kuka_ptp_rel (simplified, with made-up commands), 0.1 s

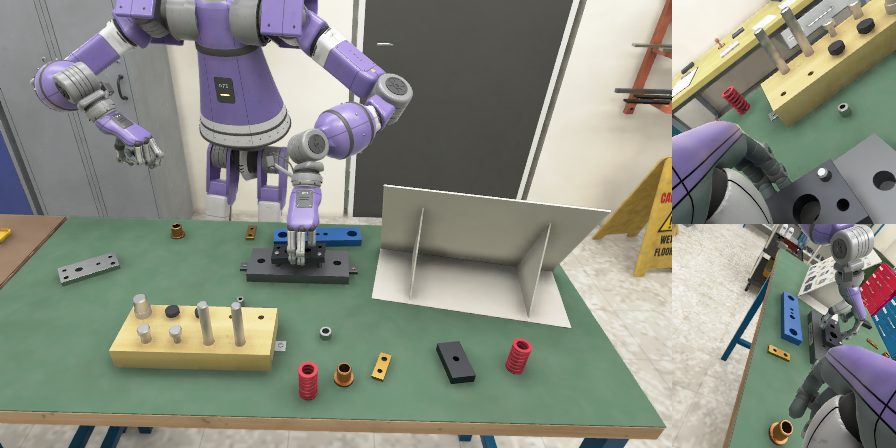R joints 47 49 -42 123 81 -75 -30, 339 -100 143, 0 0 -100, 9 100 0, 26, tips 16 18 107, 16 75 108, 6 43 75, -10 40 66. L joints 34 61 -41 109 29 -61 55, 459 313 53, 1 1 -100, -99 -16 -2, 49, tips 15 -15 124, 23 -78 125, 6 -78 124, -10 -42 56. Torso joints 519. Base. Camera 1213 513 632, -83 -13 -55, -18 98 3

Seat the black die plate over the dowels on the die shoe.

L: PTP_REL {A1 -0.16, A2 -0.28, A3 -0.09, A4 -0.46, A5 -0.31, A6 0.38, A7 -0.04}
L: GRIP(34.1)
L: SET_middle({middle_x 0.8, middle_y -2.0, middle_z 1.1})
L: SET_ring({ring_x 0.0, ring_y -1.0, ring_z -0.9})
